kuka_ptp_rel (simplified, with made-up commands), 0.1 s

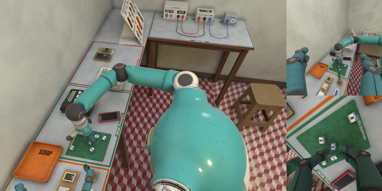R joints 102 32 -67 91 -96 95 -79, 476 22 46, -1 0 -100, 94 -35 -1, 23, tips 0 -21 145, 12 19 146, -12 19 146. L joints 42 64 63 129 -60 87 -91, 326 286 421, 57 -81 -17, -82 -55 -14, 126, tips 0 75 145, 12 -74 147, -12 -74 147. Torso joints 412. Base. Camera 103 334 879, 18 -61 -77, -96 -29 0

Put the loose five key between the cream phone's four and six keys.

R: PTP_REL {A1 0.11, A2 -0.25, A3 -0.13, A4 -0.16, A5 0.10, A6 0.19, A7 -0.13}
